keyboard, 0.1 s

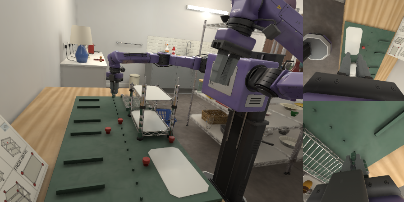R -206 333 1118, 0 100 0, -97 0 24, 16. L 196 84 495, -20 98 -6, -94 -21 -27, 20. Base. Camera 407, 3 32 95, 100 -10 0

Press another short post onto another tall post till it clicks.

R> d8 r15 s13 x16
